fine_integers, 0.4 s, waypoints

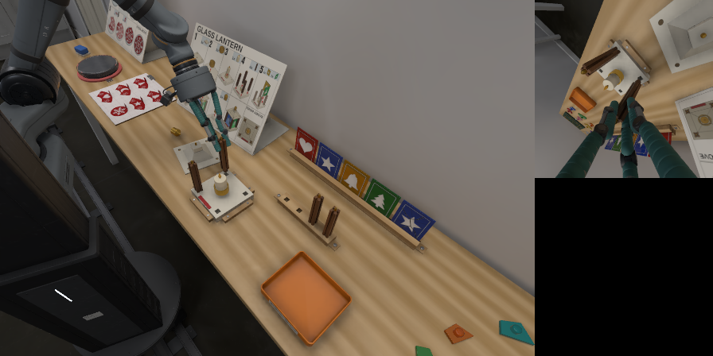R 25 -475 941, -54 -19 -82, 77 28 -57, 21. Base. Camera -571 -370 1490, 60 -25 -76, -36 -93 2
2504,-47501,94071,-15579,-22121,6958,2119,0,0,0

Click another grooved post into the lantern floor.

2426,-47561,93787,-15588,-22141,6957,23,-7,-3,1
